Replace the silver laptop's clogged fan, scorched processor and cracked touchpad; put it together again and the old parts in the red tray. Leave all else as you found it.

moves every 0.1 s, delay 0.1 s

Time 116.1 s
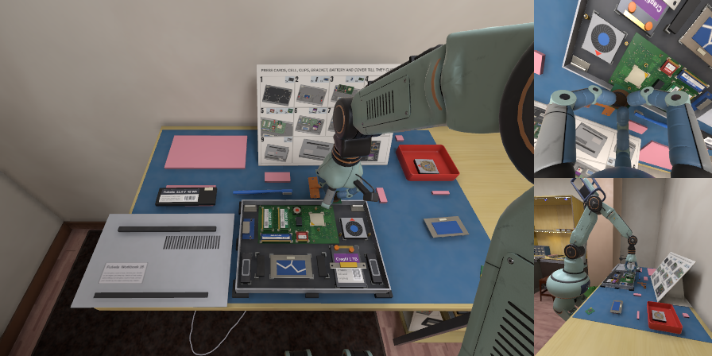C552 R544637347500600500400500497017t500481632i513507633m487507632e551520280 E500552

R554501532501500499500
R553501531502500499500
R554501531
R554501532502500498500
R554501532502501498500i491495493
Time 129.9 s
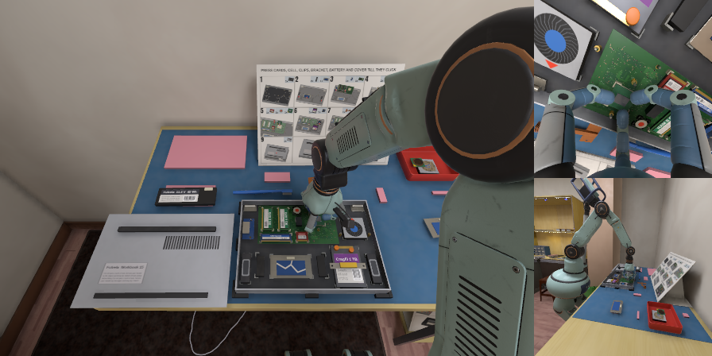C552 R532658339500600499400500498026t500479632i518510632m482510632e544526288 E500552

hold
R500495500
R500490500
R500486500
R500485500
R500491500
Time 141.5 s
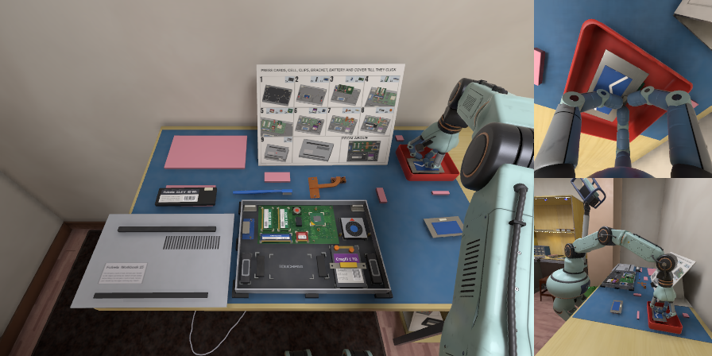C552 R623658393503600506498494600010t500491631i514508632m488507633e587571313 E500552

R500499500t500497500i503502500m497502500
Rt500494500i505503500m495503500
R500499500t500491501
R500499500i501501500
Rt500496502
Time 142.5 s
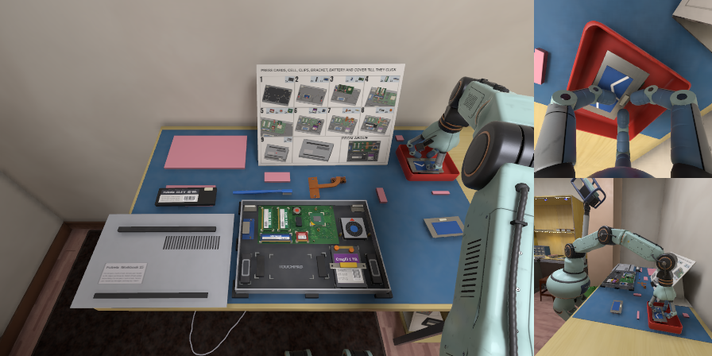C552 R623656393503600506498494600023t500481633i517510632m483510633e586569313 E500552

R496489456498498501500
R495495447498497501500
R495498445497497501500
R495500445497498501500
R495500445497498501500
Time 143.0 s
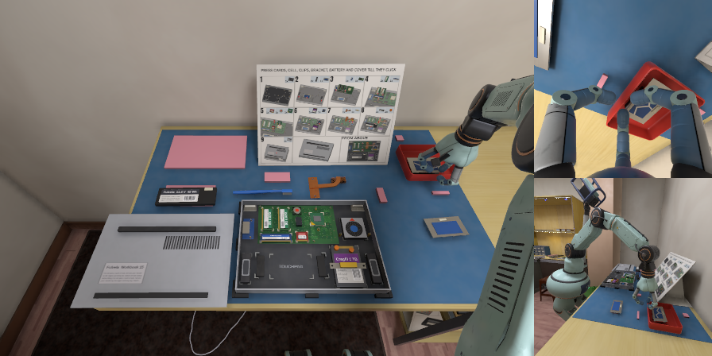C552 R621650367502600504494496600023t500481633i517510632m483510633e583542298 E500552

R495500445497497501500
R495502449497498501500
R496510464498499501500
R499516481498499501500
R500513493
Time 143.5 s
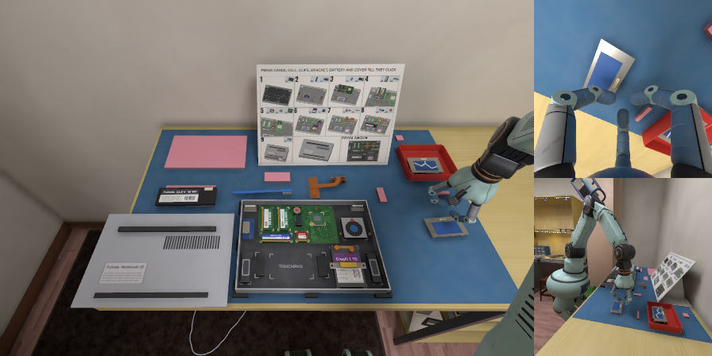C552 R619653342500600501491499600023t500481633i517510632m483510633e581532289 E500552

R500505498
hold
hold
R499508500
R499516500
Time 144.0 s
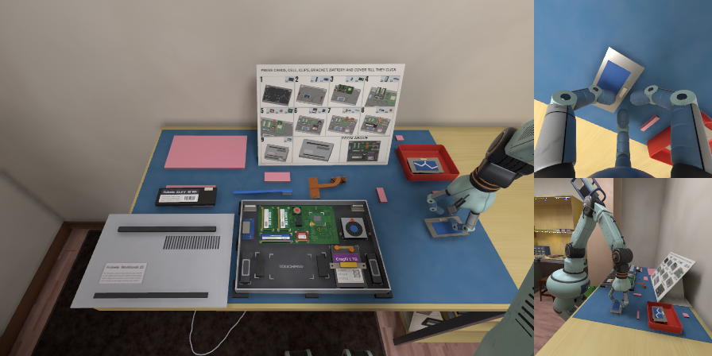C552 R619656341500600500491500600023t500481633i517510632m483510633e582534290 E500552

R499515500
R499510500
R500505500
hold
R500503501m501499499
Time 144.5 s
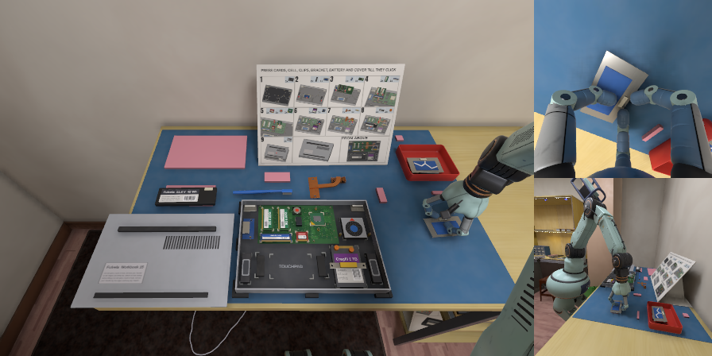C552 R619661341500600500490500600023t500482631i517510632m483510632e583536292 E500552

Rt500501500i497498499m504498498
Rt500504499i494496497m507496496
Rt500507497i489494493m511494493
Rt500509496i487493491m513492491
hold
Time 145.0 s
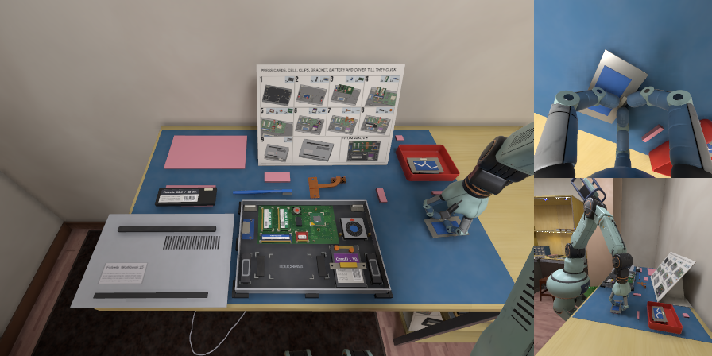C552 R619662341500600500490500600004t500488628i508505627m493505627e583536292 E500552

Rt500505498i494496497m506496496
Rt500506499i492497497m508496496
Rt500498505i502502506m498502506
Rt500500505i501502506m499501506
Rt500501504i500501505m500501504
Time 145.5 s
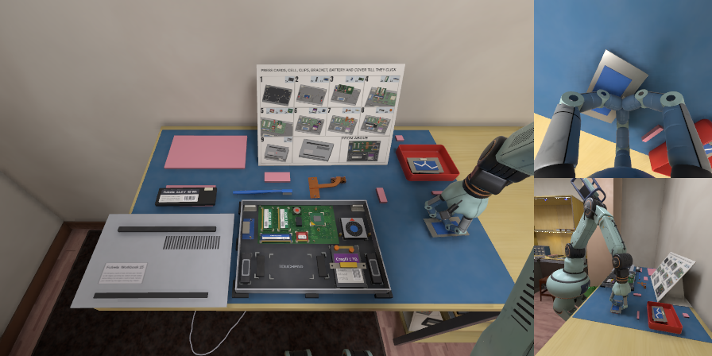C552 R619661341500600500491500600000t500491630i507504630m494503630e583536292 E500552

Rt500502503i499500503m502499503
R500500500t500503502i498499502m503499502
R500497500t500504501i497498501
R500493500t500502498i497498498m503498498
R500490500t500508494i490494492m511493491
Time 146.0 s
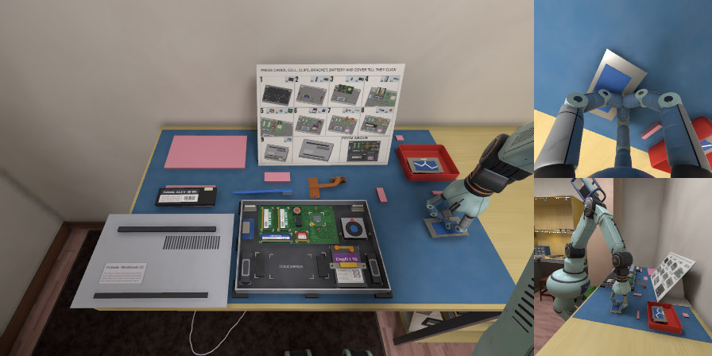C552 R618659341500600500491500600000t500493634i507504634m494504634e582535291 E500552

R500492500t500513490i484491486m516490485
Rt500514490i483491486m517489485
Ri484491486
Rm516490485
Rt500512491i484491487m516491486
Rt500507494i490494492m511494491
Rt500503497i496497496m505497496
Rt500501498i498498498m503499498
hold
Ri498499498m503499498
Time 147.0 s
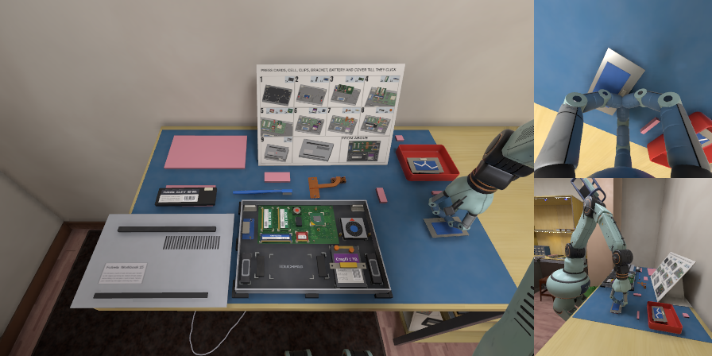C552 R619657341500600500491500600000t500492633i507503632m494503633e582533290 E500552

hold
R500498500t500500498i500500498m501500498
R500494500t500494499i505503500m494504499
R500494500t500489501i510506501m489507500
Rt500489501i510506501m489506501
R500500500500499500500t500494500i506504501m493504501
hold
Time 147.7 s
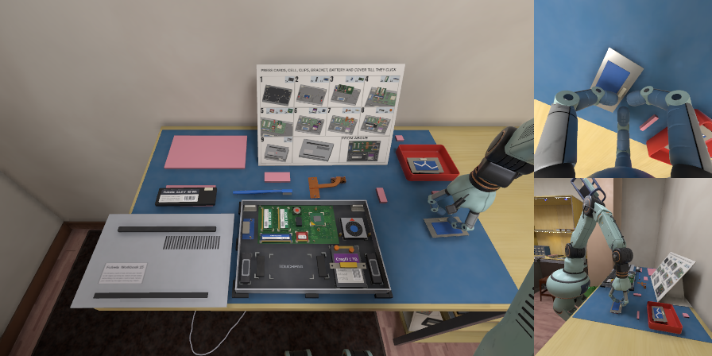C552 R619655341500600500490500600022t500481633i516508632m484510633e581533289 E500552

Rm499500500
R500505500500501500500
R500512500
R500513500500501500500t500501500i499500500m501499500
R500510500
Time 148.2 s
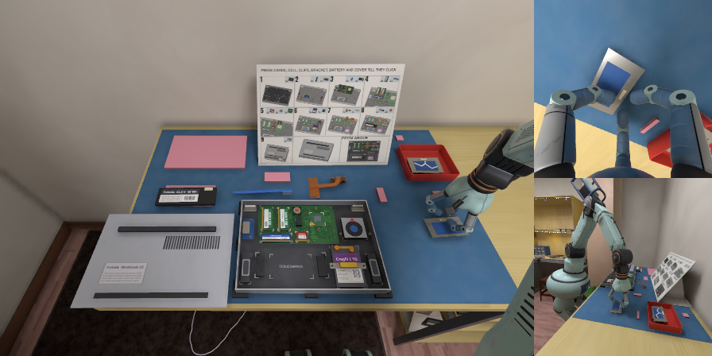C552 R619658341500600500491500600024t500480632i517509633m483510633e582534291 E500552

R500508500
R500507500
R500505500
hold
Rt500499502
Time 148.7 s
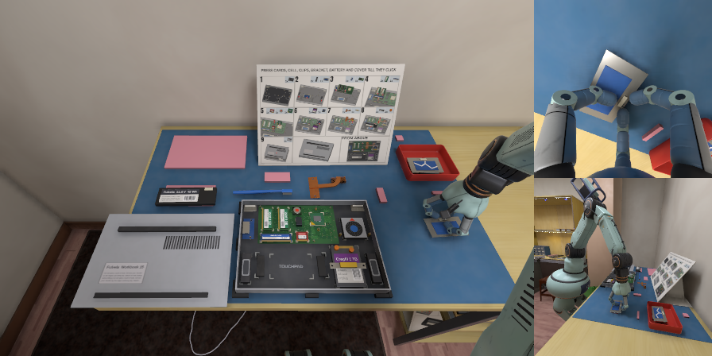C552 R619661341500600500491500600021t500482631i516509632m484509632e583536292 E500552

hold
Ri498499500m502499500
Rt500503502i496498500m504498500
hold
Ri496498500m504498500
Rt500502502i496498501m504498501
Rt500502502i501500500m499500500
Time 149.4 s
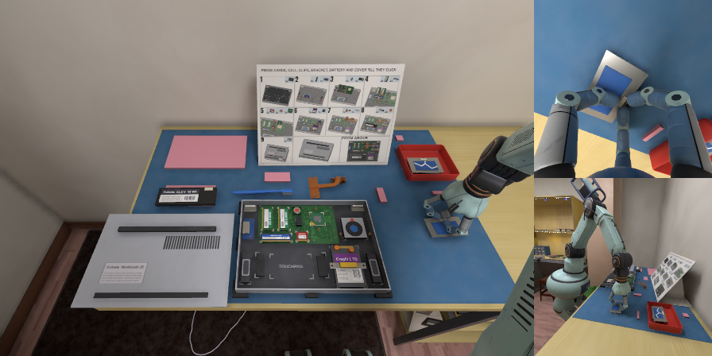C552 R619661341500600500491500600013t500486631i513507632m487507633e583536292 E500552

Rt500503502
Rt500503501
hold
Rt500502502
Rt500498502i499500500m501500500
Rt500502499i493496496m507496496
Rt500506496i487493491m513493491
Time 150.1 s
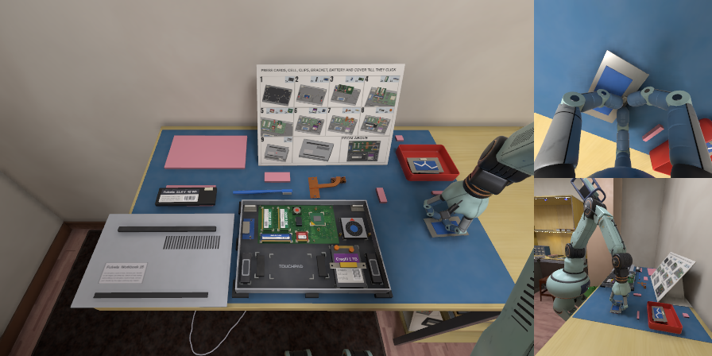C552 R619661341500600500491500600010t500491630i513507632m487507632e583536292 E500552

Rt500509494i485492488m515491488
Ri485492489
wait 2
R500500500
R500496500
R500491500
R500488500
R500492500
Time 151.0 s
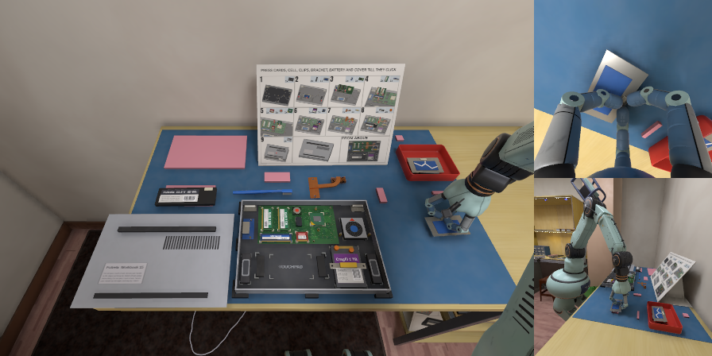C552 R619658341500600500491500600010t500491631i513507632m487507632e582534291 E500552

hold
R500499500
hold
R499498500
R497492500
R493485498
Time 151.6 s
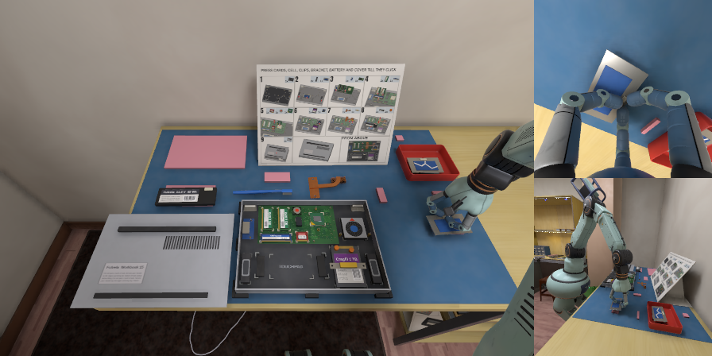C552 R618656341500600500491500600010t500491631i513507632m487507632e581533289 E500552

R482487495
R470492492500501500500
R462497491
R457499489
R456500489499501500500
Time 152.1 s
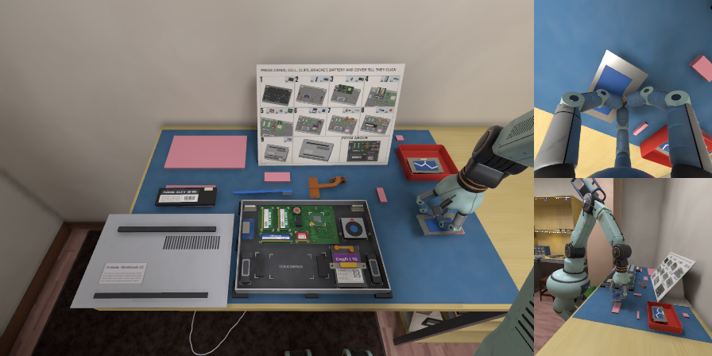C552 R604652337500600500492500600010t500491631i513507632m487507632e572525284 E500552

R456500489
R456500488
R457500489500501501500
R456500489
R456500488
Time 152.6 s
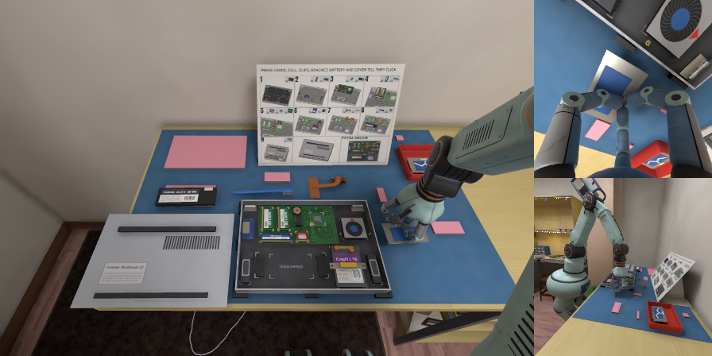C552 R582652331501600500493500600010t500491631i513507632m487507632e563521280 E500552

R457500489500501501500
R456500489
R456500489499501501500
R456500489
R456500489
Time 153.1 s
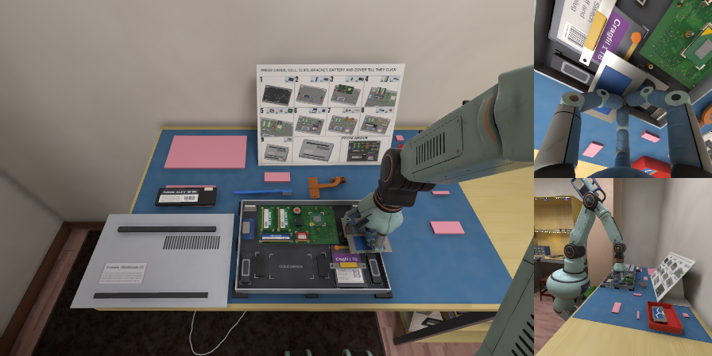C552 R556652324501600499495501600010t500491631i513507632m487507632e553517274 E500552

R457500488500501501500
R456500489
R456500489
R456500489499501501500
R456500489
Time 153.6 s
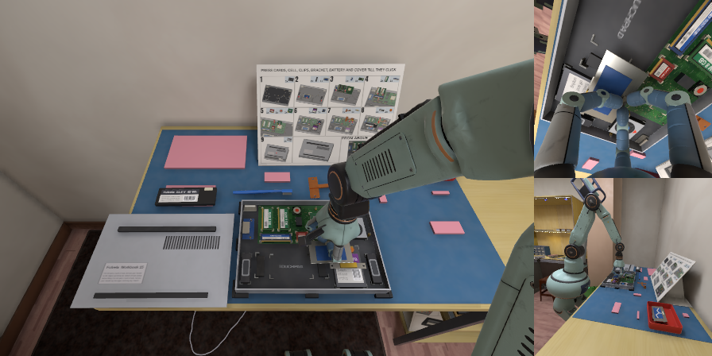C552 R532652317501600499496501600010t500491631i513507632m487507632e545516272 E500552

R459501490i484492488m515492489
R465504492500501501500
R477510495
R488515497
R496510499
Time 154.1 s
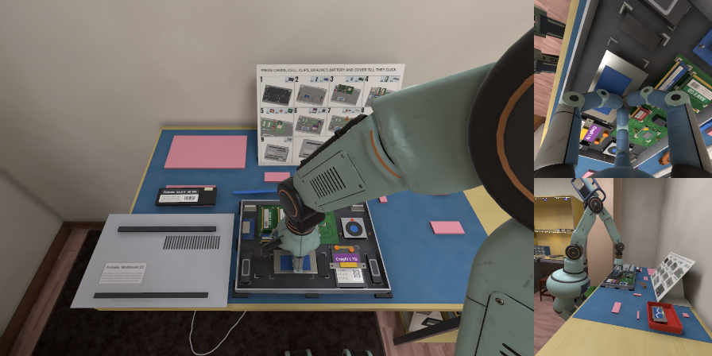C552 R515654312501600499498501600010t500491631i513507632m487507632e539517273 E500552

R499503500500500501500
hold
hold
R500505500
R499509499501500500500
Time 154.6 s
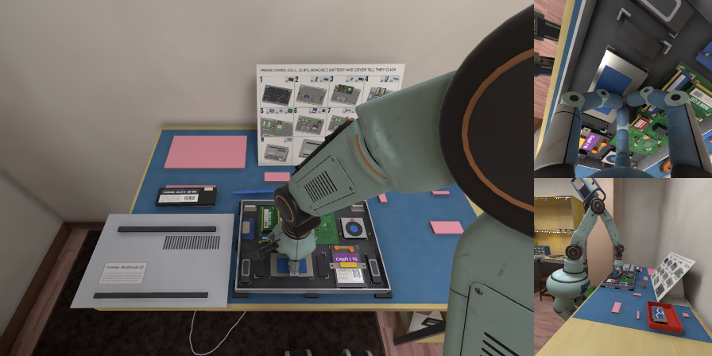C552 R514657312500600499498501600010t500491631i513507632m487507632e537519276 E500552

R499509500
R500507500
hold
hold
hold
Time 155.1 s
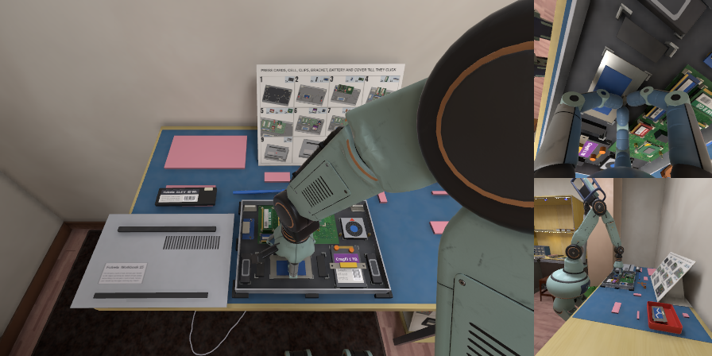C552 R514660312500600500498500600010t500491631i513507632m487507632e536520278 E500552

Rt500505497i492496495m508496495
R500501500t500500499i499500500m501500500
R500500500t500498500i502501500m498501500
Rt500495500i504502500m496502500
R500500500t500491501i506503500m494504500
R500499500t500492501i503502500m497502500
Rt500493502
Rt500497501
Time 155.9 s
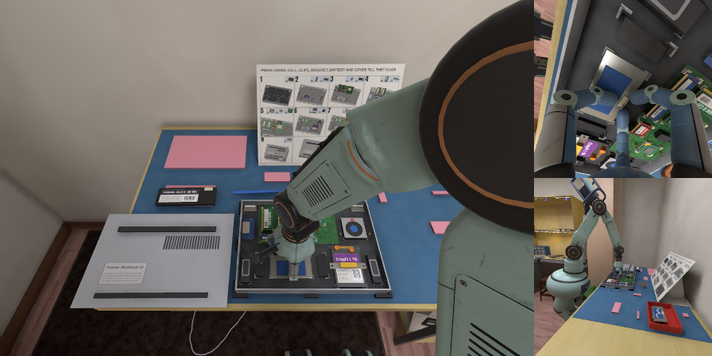C552 R514660312500600500498500600024t500481632i518510632m482510632e537520278 E500552

Rt500499501
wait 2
R500497500
R500493500
R500490500
R500489500
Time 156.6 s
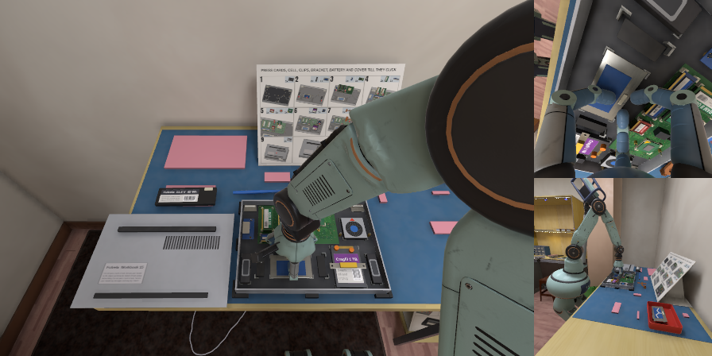C552 R514658312500600500498500600024t500480633i518510632m482510632e537519276 E500552

R500493500
hold
hold
hold
R504491507500504499500t500501500i499500500
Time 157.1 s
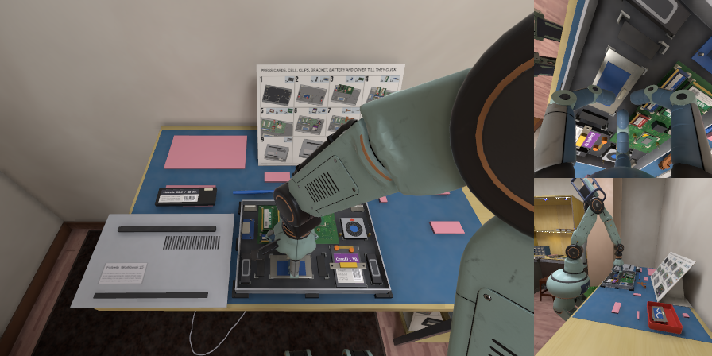C552 R514655312500600500498500600024t500480633i518510632m482510632e538518274 E500552

R509483517500510498500
R519487533500518497500
R527496547500526496500
R531501555501530496500
R531501556502530496500
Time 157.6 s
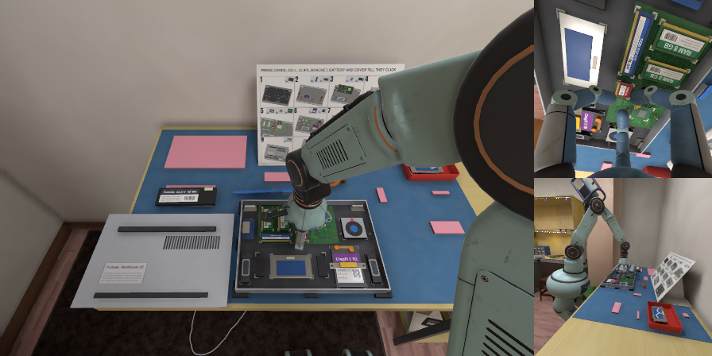C552 R524650331505600499535499594023t500481633i517510632m483510632e541521280 E500552

R531501556502530495500
R532501556503531494500
R531501555504530495500
R529503552504528495500
R522513537503521496500
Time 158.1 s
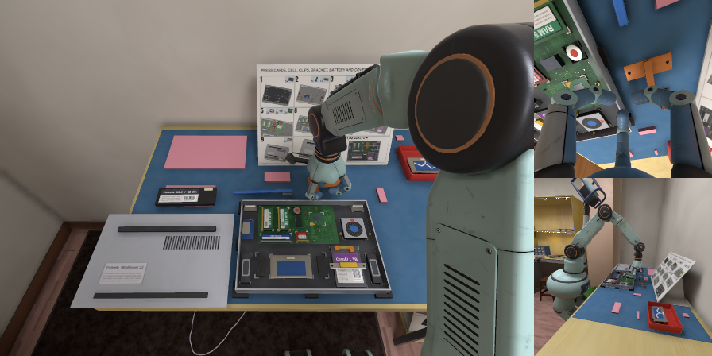C552 R539651359512599498576492565023t500481633i517510632m483510632e544530293 E500552

R512521521502512497500
R504515509
R501506502502501500500
hold
hold
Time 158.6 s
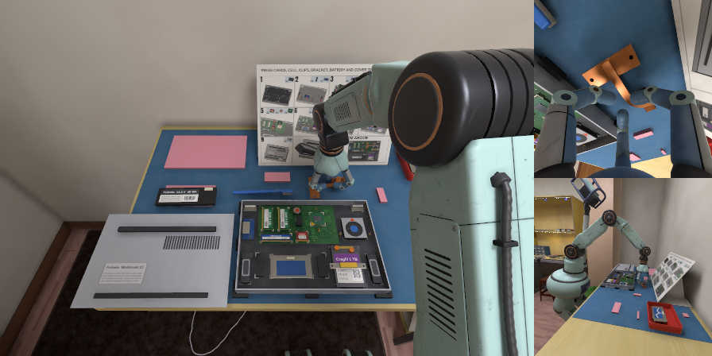C552 R544657367515599499585488551023t500481633i517510632m483510632e545539302 E500552

R499508500
R499515499
R499515499
R500510500500501500500
R500505500
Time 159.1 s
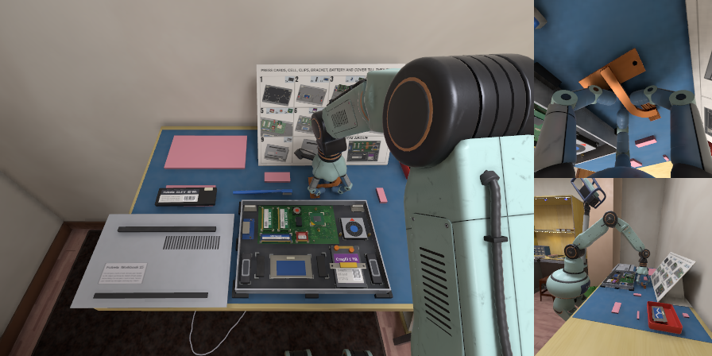C552 R544662367515599499585488551023t500482632i517510632m483510632e544541304 E500552

Rt500499501
Rt500498502
hold
R500503501500500499500
Rt500502502i496497500m504498500
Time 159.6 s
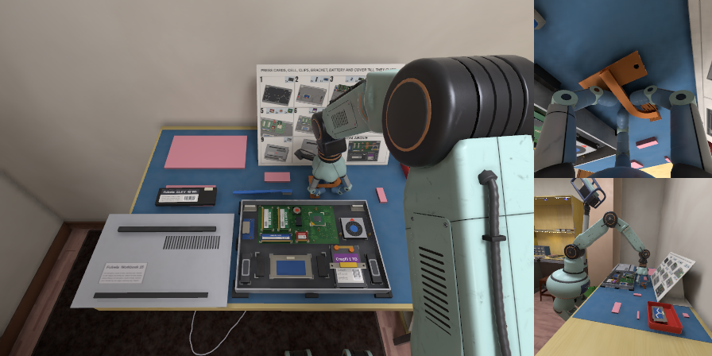C552 R544662367515599498585488551022t500482631i517510632m483510632e544542304 E500552

Rt500503501
Rt500503501i501500500m504498500
Rt500498501m504498500
Rm504498500
Rm504498500
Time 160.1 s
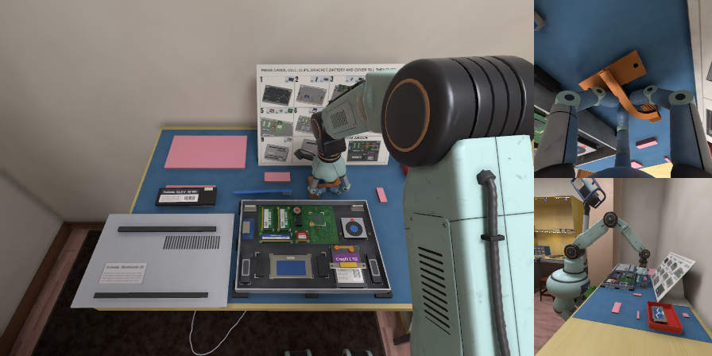C552 R544662367515599498585488551017t500485631i517510633m487507633e544542304 E500552

Rt500500501i496498498m502499498
Rt500503500i492496496m505498496
Rt500505498i490495494m508496493
hold
Rm506498496
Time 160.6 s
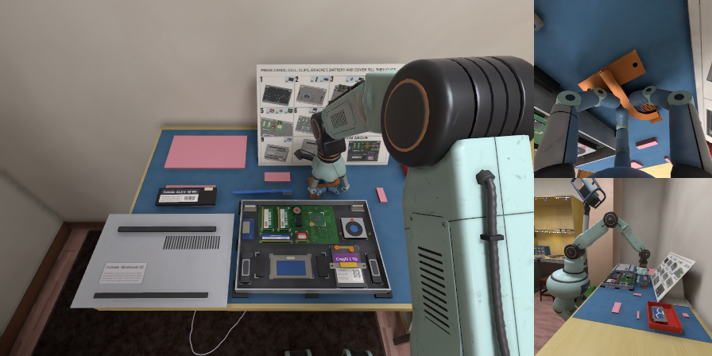C552 R544663367515599498585488551010t500488630i515509632m491503629e544542304 E500552

hold
Rm504500498
hold
R501498500
R501494500
R500491500t500501500i493496496m503501499
R500490500t500500501i495497497m502502500
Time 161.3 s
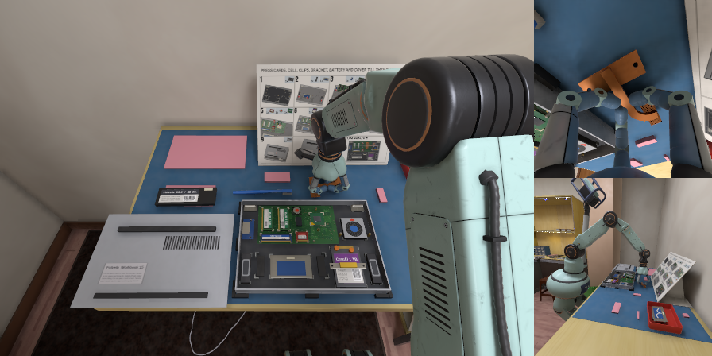C552 R544661367515599499585488551010t500488630i515509632m491502629e544541304 E500552

R500493500
R500497500t500501499
Rm503501499
hold
R500498500
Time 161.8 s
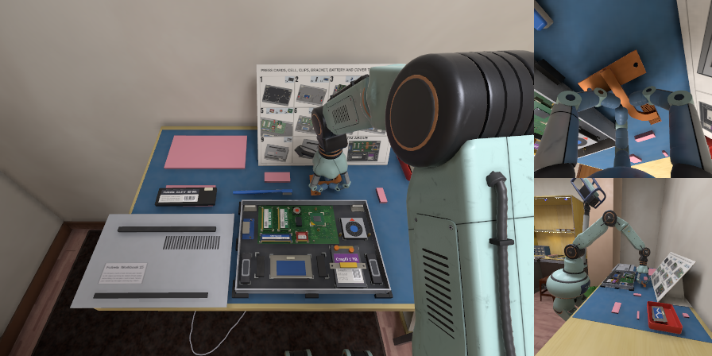C552 R544659367515599499585488551011t500487630i515509632m491503630e545540302 E500552

R500488497
R499478491500500502500
R498479473501499505500
R498487454501498508500i494496496m504501498
R498493445501498510500t500502499i493495495m504500497
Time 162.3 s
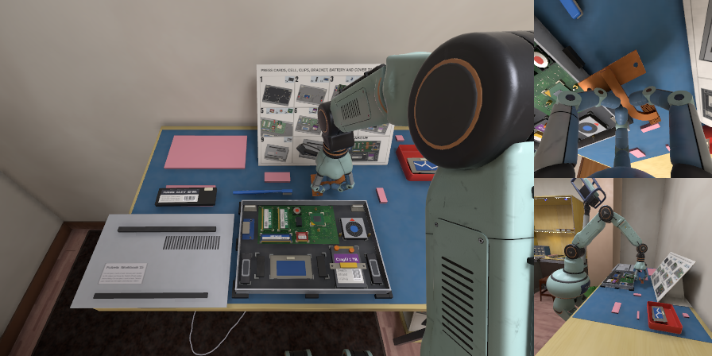C552 R543651355508600500585493552010t500487630i515509632m491503630e547529292 E500552

R498500446501499510500t500503499i492495495m505500497
R499510460501499507500
R500517477500500504500t500504499i491494495m506499498
R500513490t500503499i492495496m504500499
Rt500501499i493496496m503501500
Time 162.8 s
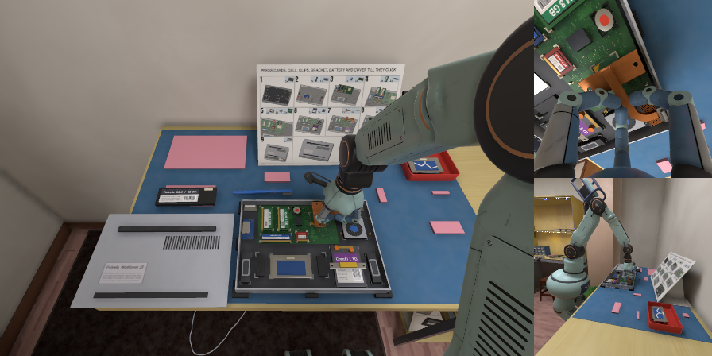C552 R543655338497600502585501553009t500489630i515509632m492502629e549523284 E500552

Rt500501499
Ri493495495
R500500500501499500500
R499503500504499502500
R499506499506499503500
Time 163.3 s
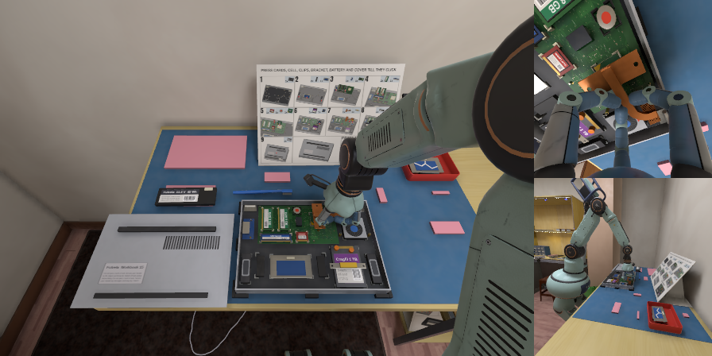C552 R542656337496600504584501554009t500488630i515509633m492502630e550523284 E500552

R500506499505499502500
R500505500
R500505500
R500505500
hold
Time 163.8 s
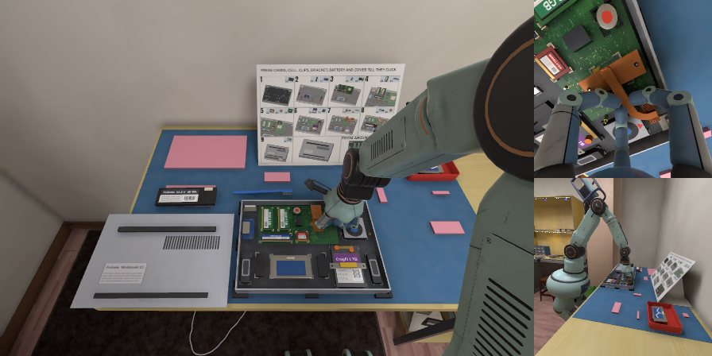C552 R542659337494599508584501554009t500488630i515509633m492502630e550523284 E500552

hold
Ri493497496m503501499
Rt500501500i498499499m501500500
R500500500t500499500i501500500m499501500
Rt500496500i503501500m497502500
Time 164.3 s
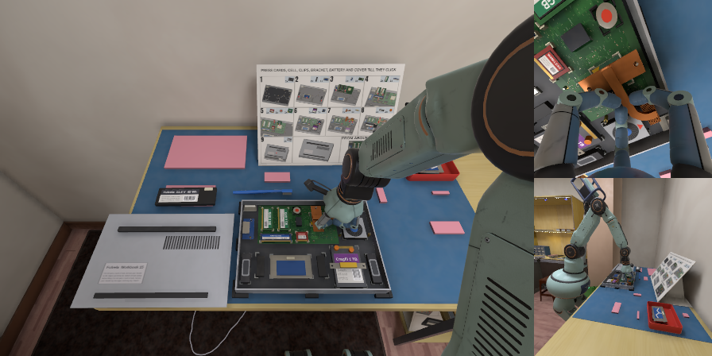C552 R542659337494600508584500554010t500488631i516509633m492502630e550523285 E500552

Rt500494500i504502499m495503500
R500499500t500493501i504503499m490507502
Ri502501499m489509503
Rt500497502i499499500m493507503
Ri498499500m497504502
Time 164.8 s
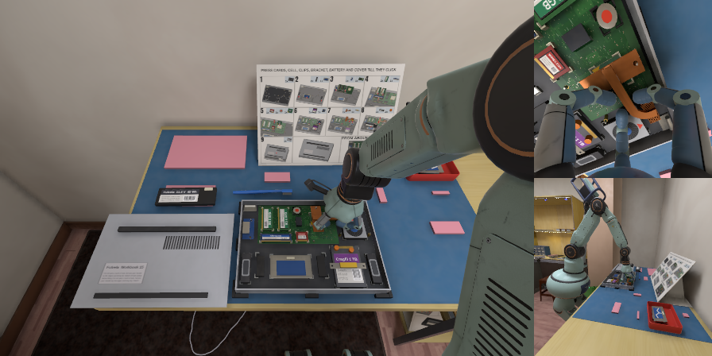C552 R542658337494599508584500554025t500481631i520512632m483509631e550523285 E500552

Rt500498501m498502502
Rt500498501m498502502
Rm498502503
R500498500499500500500
R500494500498500499500t500498501
R499490501496500498500t500499500
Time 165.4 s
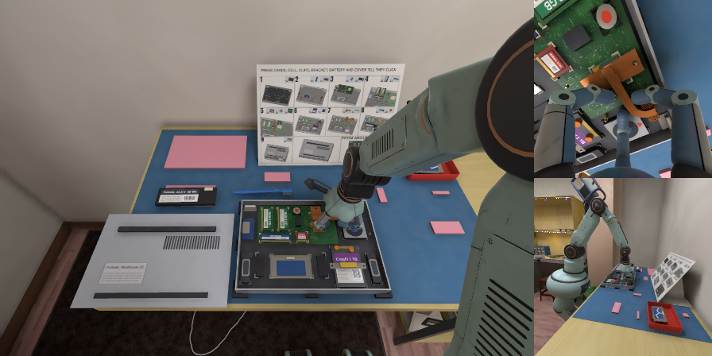C552 R542657337495600507584501554028t500478633i518511632m480511634e550523284 E500552

R499487501493500496500t500501499m501500499
R499489501494500495500m501499498
R500495501497500497500t500501500m501499499
hold
hold
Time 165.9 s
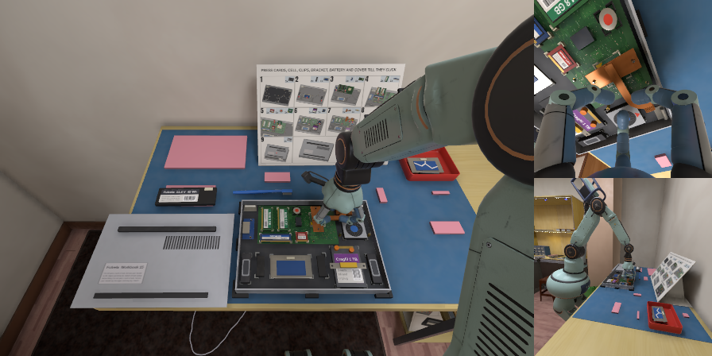C552 R542653338500600499584500554027t500479633i518511632m481511633e549522283 E500552

R500500498500498500500t500499500i501501500m499500500
R501500490500490500500
R503500479500480500500t500499500
R506500468500469500500
R507500460500461500500
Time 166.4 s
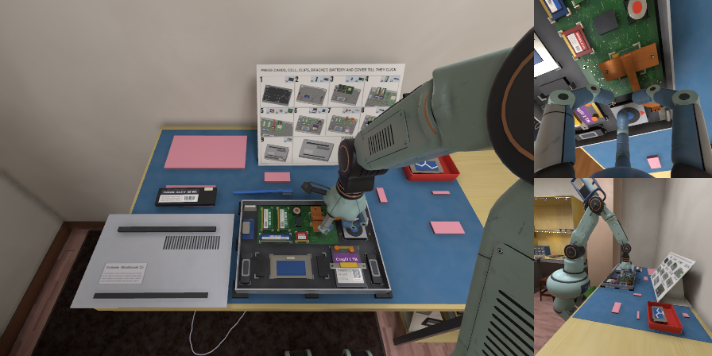C552 R544653329500600499565500576029t500478633i519512632m480511633e549519279 E500552

R507499457499458500500
R507499458499459499500
R506500466499465499500
R504500475499474500500
R502500487499486500500
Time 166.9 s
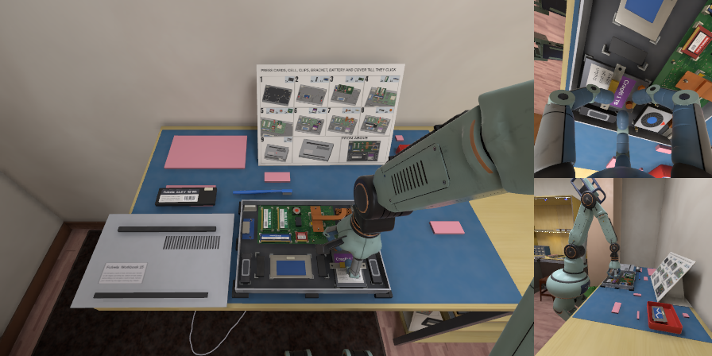C552 R547652309501600500502500600029t500478633i519512632m480511633e551514267 E500552

R501500496
hold
R500500500
hold
hold
R500506500
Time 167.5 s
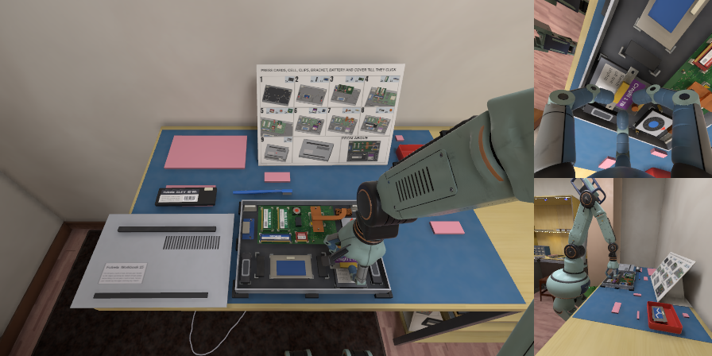C552 R548652308501600499498501600029t500478633i519512632m480511633e551513267 E500552

R500512499501501500500
R500512500
R500509500
R500505500
hold
